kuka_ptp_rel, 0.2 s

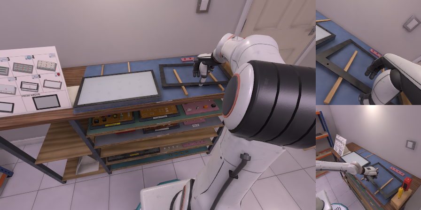R joints 29 5 104 15 40 -48, 627 -224 68, 8 -1 -100, 99 -13 8, 60, tips 21 26 177, 33 107 178, 9 107 178, -14 57 94, -30 56 85. Torso joints 320. Base. Head -11 46. Camera 20 139 538, 68 -14 -72, -20 -98 0

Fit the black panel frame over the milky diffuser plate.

PTP_REL {A1 0.92, A2 1.08, A3 -1.29, A4 -0.14, A5 0.80, A6 -0.75}
GRIP(59.8)
